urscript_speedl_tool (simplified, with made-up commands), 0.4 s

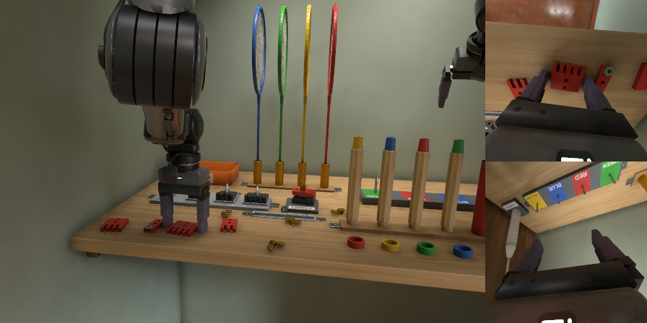R 499 50 832, 18 82 54, -94 -2 34, 94. L -119 305 737, 0 100 0, -95 0 31, 70. Base. Camera 318, 0 22 97, 100 -1 0

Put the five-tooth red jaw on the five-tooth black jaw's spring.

right: speedl(in_tool([0.000, 0.000, 0.000, 0.00, 0.00, 0.00]), a=5)
right: rq_move(0)
left: speedl(in_tool([0.000, 0.000, 0.001, 0.00, 0.00, 0.00]), a=5)
left: rq_move(136)
set_base([0.000, 0.000, 0.000])
